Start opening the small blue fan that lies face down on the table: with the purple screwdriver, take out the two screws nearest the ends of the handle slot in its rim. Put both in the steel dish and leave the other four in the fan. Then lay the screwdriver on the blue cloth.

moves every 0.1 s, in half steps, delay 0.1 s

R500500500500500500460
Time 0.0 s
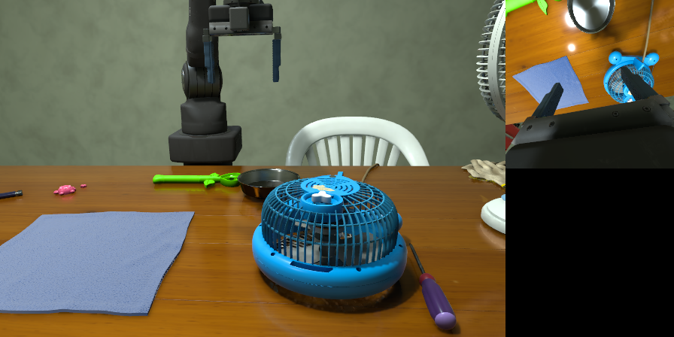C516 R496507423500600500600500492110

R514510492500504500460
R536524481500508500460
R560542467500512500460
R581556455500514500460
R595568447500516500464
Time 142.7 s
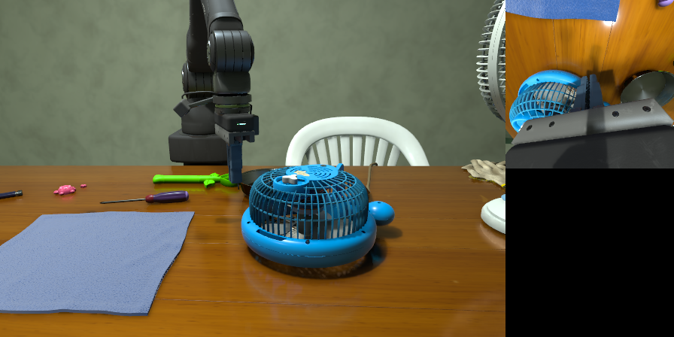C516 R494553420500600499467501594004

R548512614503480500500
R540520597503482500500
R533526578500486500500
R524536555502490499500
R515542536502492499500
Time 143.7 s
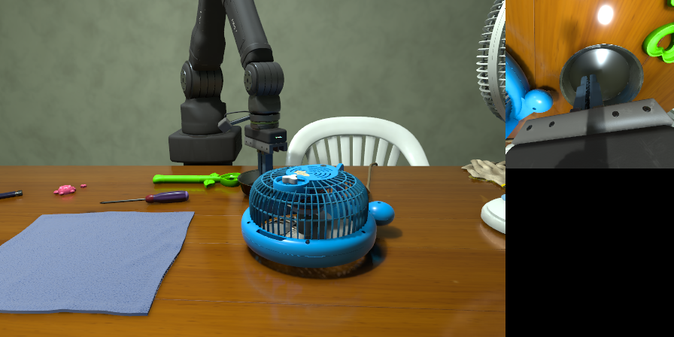C516 R506566448500600501451500587004

hold
R500500500500500500516
hold
hold
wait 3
R500486500
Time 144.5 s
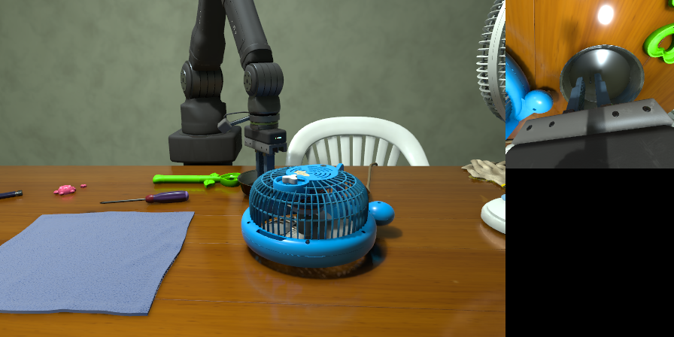C516 R506565448500600501451500587020

R500464500
R495458486500498500500
R485472464500494500500
R472486433500492500500
R462488409500490500500
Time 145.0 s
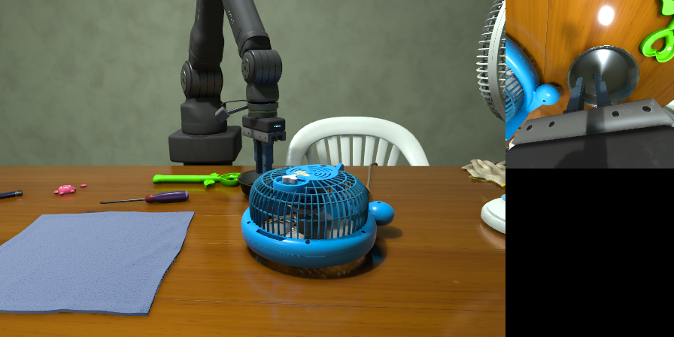C516 R505559445500600500449500586020

R454484392500490500500
R453484388498488501500
R456484388498486501500
R458486387500486500500
R463490388500484500500
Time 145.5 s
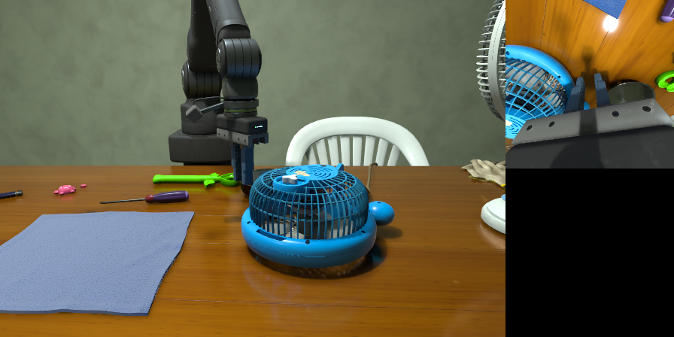C516 R493555418500600500440500580020

R471494384498482501500
R485498384498478501500
R500500383497474500500
R519500386499472498500
R539500388500468500500
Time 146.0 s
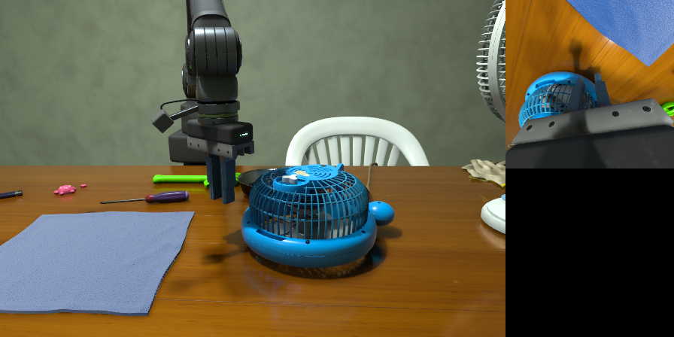C516 R487553385500600500425500566020

R559502401498464501500
R576502411497462500500
R588500434499460498500
R598502464499458498500
R592500496497460500500
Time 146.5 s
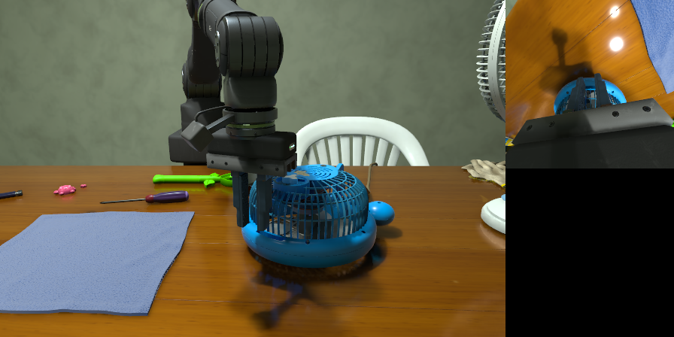C516 R504553362500600501407500536020

R573500518497464500500
R550498520499474498500
R523498510500488500500
R505500504
hold
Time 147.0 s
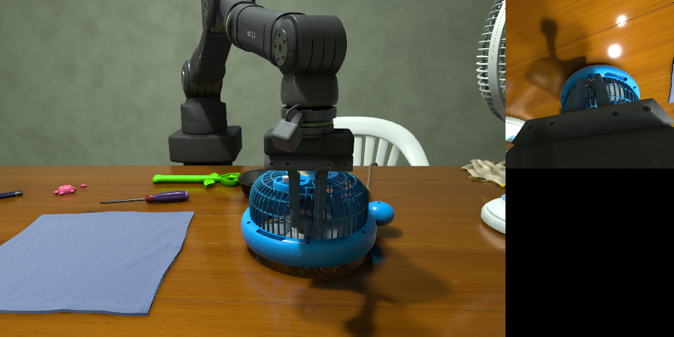C516 R518553364500600500401500514020

hold
hold
R500512497
R500524497
R502530499
R500526500
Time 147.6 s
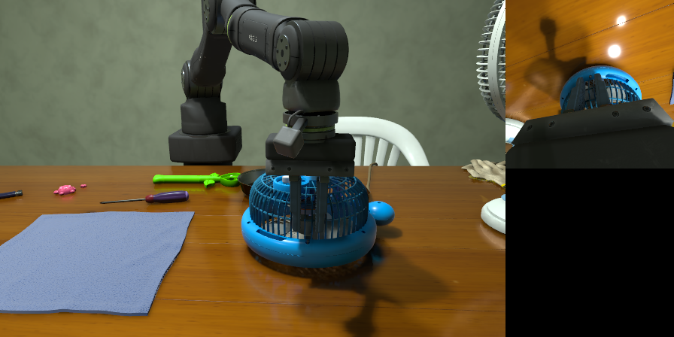C516 R518556364500600500401500514020

R500522500
R500516500
R500510500
hold
R500502500
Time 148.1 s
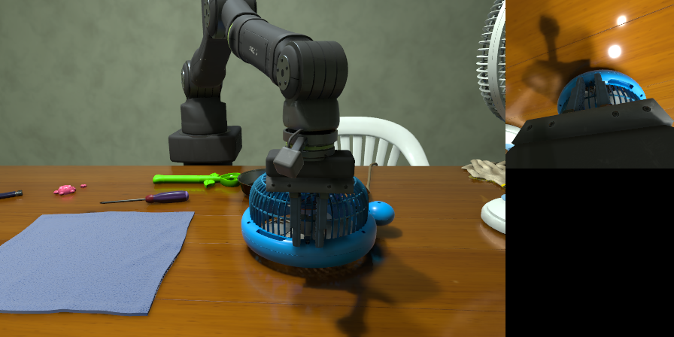C516 R518560364500600500401500514020

hold
R500502500499500498480
hold
hold
hold
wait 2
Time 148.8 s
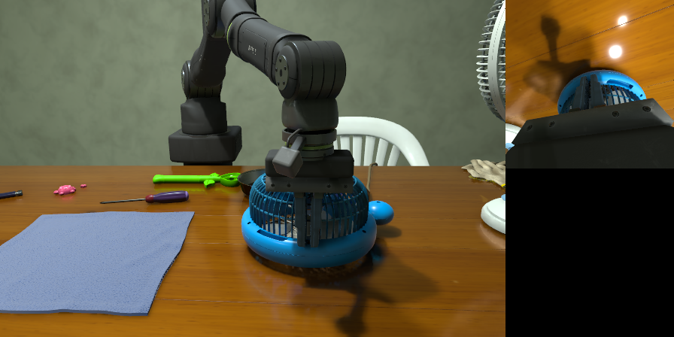C516 R518560364501600500401501514004

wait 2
R500500500
R500498500
hold
R500496500
R500494500
R500492500
R500490500
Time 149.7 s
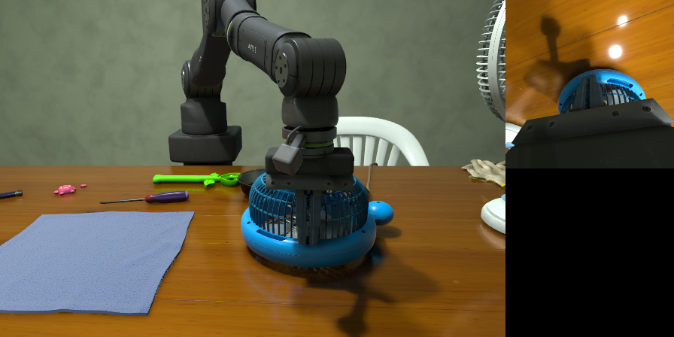C516 R518559364501600500401501514004

R500488500
R500488500
R500490500
R500490500
R500492500
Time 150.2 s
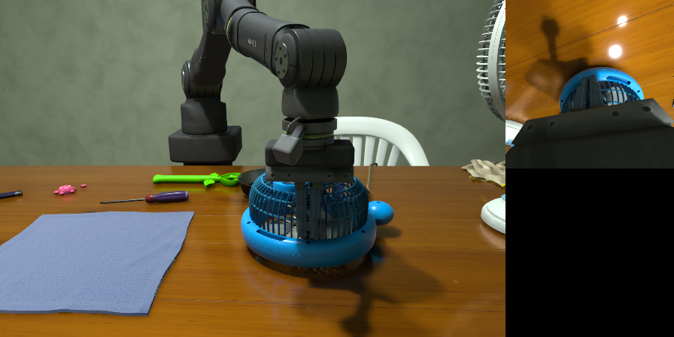C516 R518556364501600500401501514004

R500494500
R500496500
hold
hold
hold
R500488500
